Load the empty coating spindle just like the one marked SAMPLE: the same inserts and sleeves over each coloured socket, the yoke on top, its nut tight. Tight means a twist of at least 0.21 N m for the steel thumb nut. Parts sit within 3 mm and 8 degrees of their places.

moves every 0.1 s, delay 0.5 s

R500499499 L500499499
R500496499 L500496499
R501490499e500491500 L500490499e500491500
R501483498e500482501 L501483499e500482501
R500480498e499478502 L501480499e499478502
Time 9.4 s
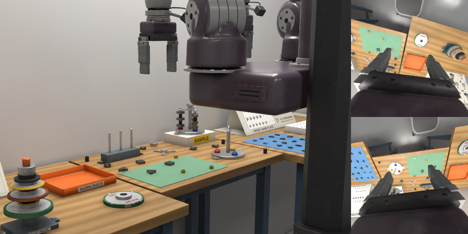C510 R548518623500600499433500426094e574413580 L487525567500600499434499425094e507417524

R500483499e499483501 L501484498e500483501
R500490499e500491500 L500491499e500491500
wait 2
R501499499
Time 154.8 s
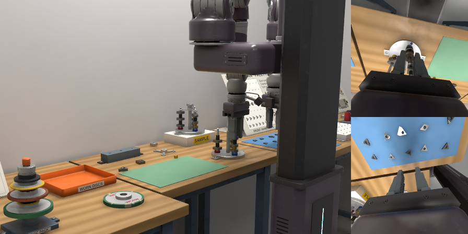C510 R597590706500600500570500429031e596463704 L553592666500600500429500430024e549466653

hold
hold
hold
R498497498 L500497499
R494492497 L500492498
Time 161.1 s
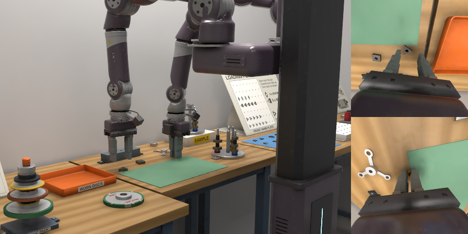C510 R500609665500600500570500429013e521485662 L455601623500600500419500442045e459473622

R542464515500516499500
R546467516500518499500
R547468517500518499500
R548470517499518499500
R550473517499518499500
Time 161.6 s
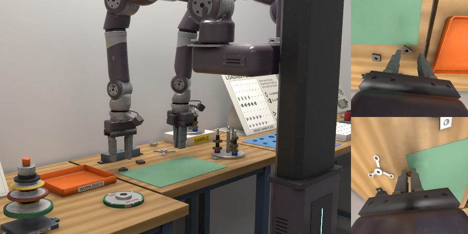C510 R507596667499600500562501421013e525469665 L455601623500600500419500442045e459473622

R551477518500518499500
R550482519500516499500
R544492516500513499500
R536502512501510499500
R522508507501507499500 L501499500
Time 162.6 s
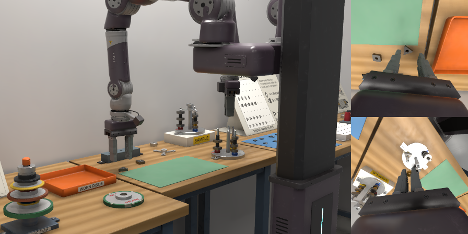C510 R553575683499600499510499401013e550448688 L456601623500600500419500442045e459473622

R501499500500501500500
hold
R501500500500500500500
hold
hold
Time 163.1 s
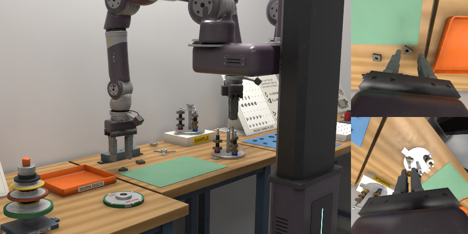C510 R554577684500600500509500400013e549450688 L456601623500600500419500442045e459473622

hold
R501502499 L502506500500499500500
R501505499 L502512501500498500500
R501510500 L502516501500498500500
R502512500 L502516501500498500500
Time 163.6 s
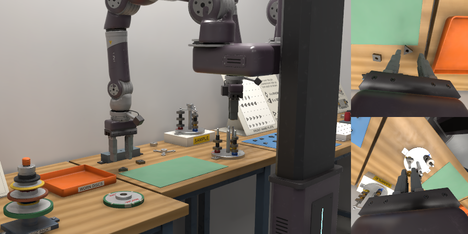C510 R554577684500600500508500400013e549450688 L456601624500600500419500442045e459473622

R502510500 L502513500
R502507499 L501507500
R501507499 L501503500
R501507499
R501504500
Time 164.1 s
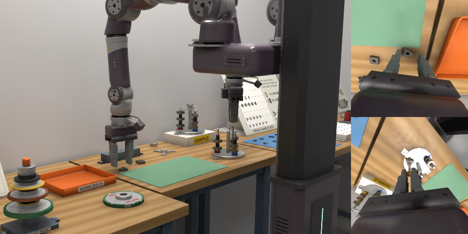C510 R554581684500600500508500400013e548455689 L456607624501600500420500439045e459480623

R501501500
hold
hold
hold
hold
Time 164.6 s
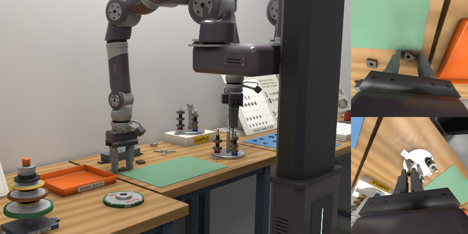C510 R554585684500600500508500400013e547459690 L456609624501600500421500439045e460482623

L500499499
hold
L501499499
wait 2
R501504500 L501499499500500501460
R501509500 L501500499500500501460
R501514500 L500500500500500500460
R501518500 L500499500500500500490
R500518500 L500499500500500500490
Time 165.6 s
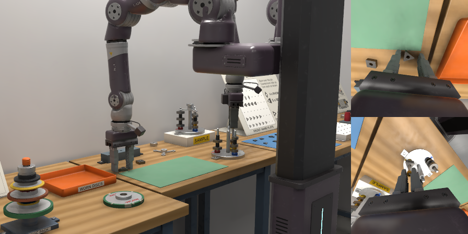C510 R554585684500600500508500400013e547459690 L456609624500600500421500439045e459482623

R501516500 L501499500500500500490
R501511499
R501506499
hold
hold
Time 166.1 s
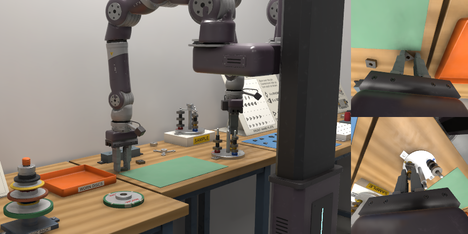C510 R554593684500600500508500400013e546467692 L456609624500600500421500439026e459482623

hold
hold
R501500500500500500510 L502494500
L505488502500501500500
L515483509500504500500
R501498499 L526481516500506500500
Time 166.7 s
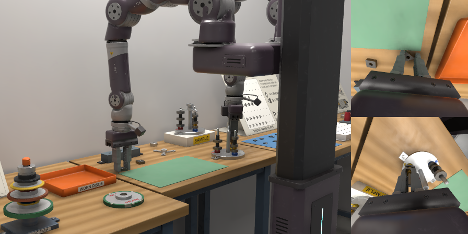C510 R554596684500600500508500400013e546470692 L456609624500600500421500439026e459482623

R502493500 L536481522500509500500
R502485500 L542481526500510500500
R501475500 L545482528501511499500
R501468500 L545483529501512499500
R505469503 L545484528501513499500
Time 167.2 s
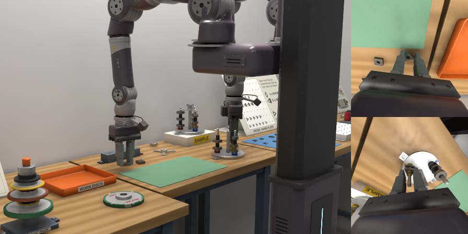C510 R554596684500600500508500400023e546470692 L462603627500600499418499443026e463476628

R511475508500501500525 L546484528500513499500
R522486518500503500500 L546484528500513499500
R532495527500503500500 L546484529500513499500
R539503532500503499500 L546484529500514499500
R542509534500504499500 L545485529501514499500
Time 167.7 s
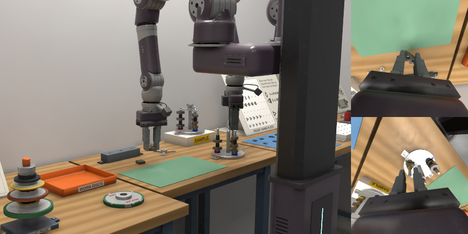C510 R555583685500600500508500400023e549457691 L484594642499600500408499461026e483467644

R542512534501505499500 L545485528501514499500
R541513533501505499500 L545485529500513499500
R540514532501504499500 L545485528500513499500
R538514531501504499500 L545485529500513499500
R533511527501503499500 L545486530500512500500
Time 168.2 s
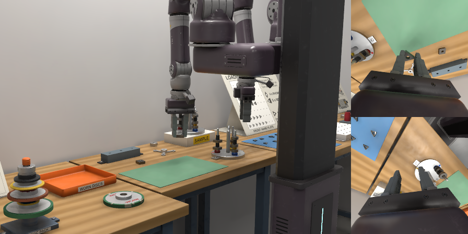C510 R573583700499600499502499400048e569455705 L510586658499600500401499487026e509459654

R528508523501503499500 L546487529500512500500
R520504516 L545488527500511499500
R512500509 L542489526500510499500
R505499504e504500502 L535494522501508499500
R501499501e501501502 L527499516501506499500
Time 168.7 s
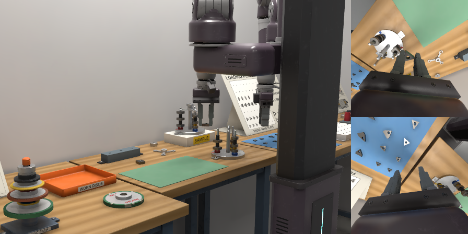C510 R591589715499600499496499400048e592462714 L531579672499600500400500508026e530454655

Re500501502 L517503509500504499500
L508505504
L502504501
L500501500501500500500
hold
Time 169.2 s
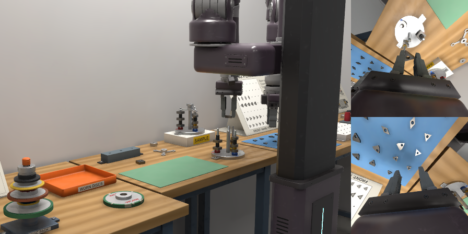C510 R597590720499600500494500400048e597463715 L551576685499600500403500525026e543455655

L500499498
hold
hold
R499499498 L499499498
hold
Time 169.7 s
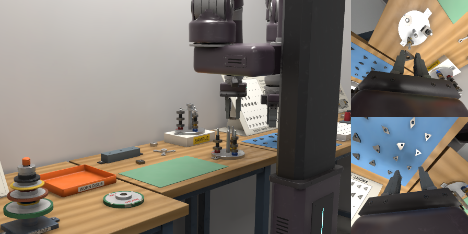C510 R597590720499600500494500400048e597463716 L552577686500600500404500526026e545457655

R499499498 L499499498
hold
hold
R500499498
hold
hold
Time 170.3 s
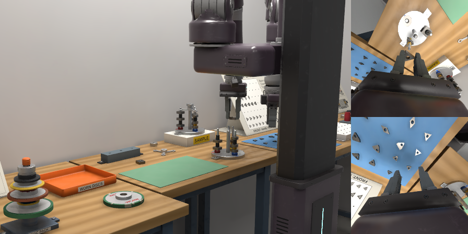C510 R597591720499600500494500400048e597463716 L552577686500600500403500526026e544457655

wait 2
L499502497
L498505495
L498509495
L499512496
L499510496
L499506497
L499506498
L500507498
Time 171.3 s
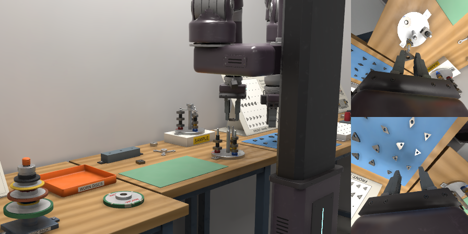C510 R597591720499600500494500400048e597463716 L552580685500600500403500526026e544459656

L500504498
hold
L500499499
hold
L500500499
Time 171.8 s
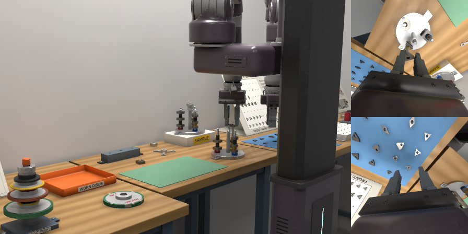C510 R597591720499600500494500400048e597464716 L551585684500600500403500526026e544463657

L500505498
L500510498
L500515498
L500518498
L500514498
L500508499
hold
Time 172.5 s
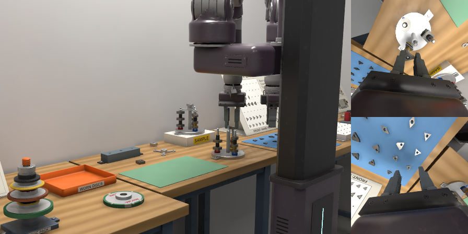C510 R597591720499600500494500400048e597464716 L551588684500600500403500526026e545466657

hold
hold
hold
L500500498500500500510
hold
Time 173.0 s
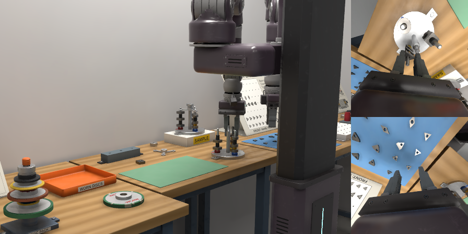C510 R597591720499600500494500400048e597463716 L551594684500600500403500526026e545472658

L500498499
L500492499
L500485499
L500475498
L498468498500499500507
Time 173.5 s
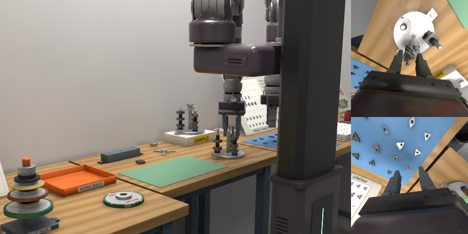C510 R597591720499600500494500400048e597464716 L551594684500600500403500526036e545472658

L488470493500496500500
L476477488500493500500
L464486483500490500500
L454495479499487500500
L450502477499485500500
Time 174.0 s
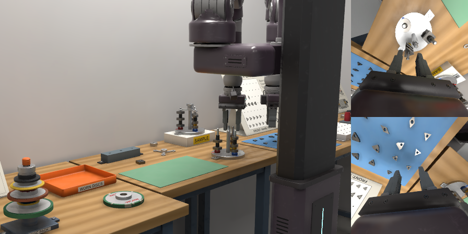C510 R597591720499600500494500400048e597464716 L551583684500600500403500525043e544463657

L449506476499485501500
L450509476500484501500
L450511476500483501500
L451512476500483501500
L451513476500484500500
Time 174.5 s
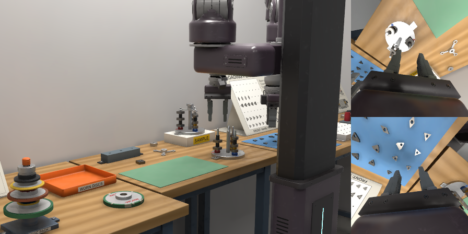C510 R597591720499600500494500400048e597464716 L532579675501600500400501507043e530454655

L451515477500484500500
L450515478500484500500
L450515478500484500500
L451515478500484500500
L453516479500486500500
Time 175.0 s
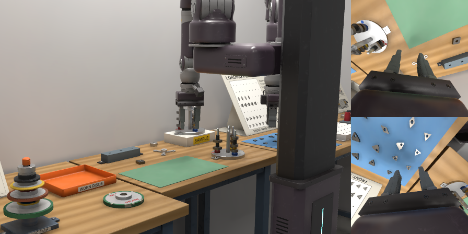C510 R597591720499600500494500400048e597464716 L507585664500600500403500477043e509458654

L456516480500487500500
L462515484501489501500
L471514488501492501500
L483513493
L493511497500498500500
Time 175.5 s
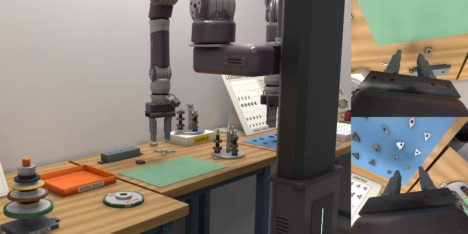C510 R597591720499600500494500400048e597464716 L482593652501600499413500451043e485466647

L498505499
Le510505488
Le510503488
Le509503488
L500500499
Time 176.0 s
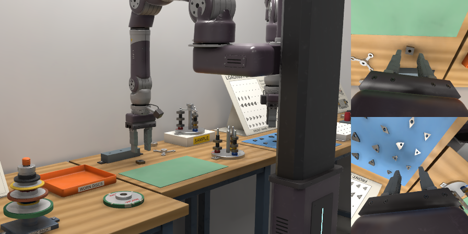C510 R597590720499600500494500400048e597464716 L469600647500600500419500441043e475474641

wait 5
L500506499500501500500
L500512499500502500500
L500516499500502500500
L500516499501502500500
L500513499
